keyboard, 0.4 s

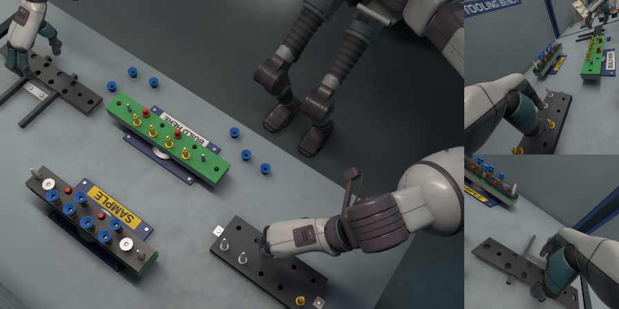R -471 979 761, 0 100 0, -59 0 -81, 71, tips 22 12 154, 30 104 155, 6 104 155. L 114 951 272, -10 99 11, 98 8 20, 12, tips 21 -35 154, 23 -81 155, 8 -54 93. Base. Camera 1058, 2 89 45, 100 -2 0

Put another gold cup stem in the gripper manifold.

R> x1 L> f4 w1 k6 e5 l5 x1
